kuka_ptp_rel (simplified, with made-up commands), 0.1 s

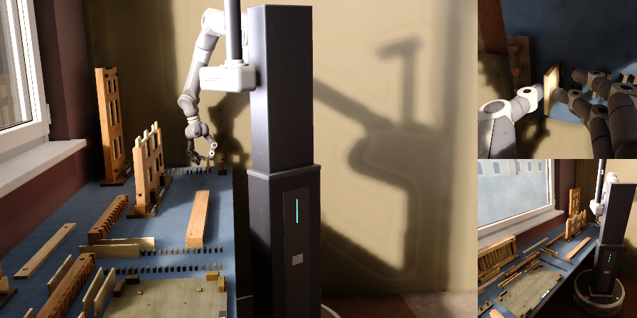R joints 13 74 13 82 -52 42 -42, 613 -88 72, -11 -17 -98, 52 83 -20, 10, tips 0 -31 176, 30 31 179, 0 2 170, -30 31 178. Torso joints 982. Base. Camera -1325 981 529, 82 -53 -21, -55 -83 -4

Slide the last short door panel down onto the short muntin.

GRIP(6.2)
